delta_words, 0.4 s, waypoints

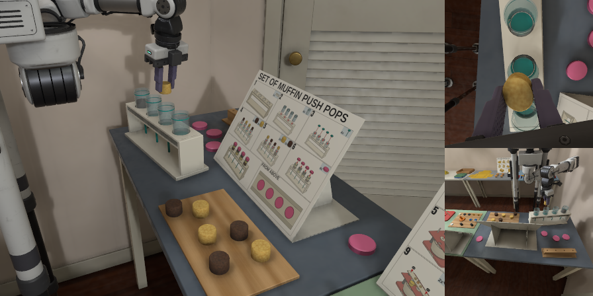R -161 315 1017, -14 98 15, 71 0 70, 31. Base. Camera 550, 0 45 89, 100 0 0

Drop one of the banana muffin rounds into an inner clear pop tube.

R left 46 down 17 away 73 cw 8 close 2 B500500500
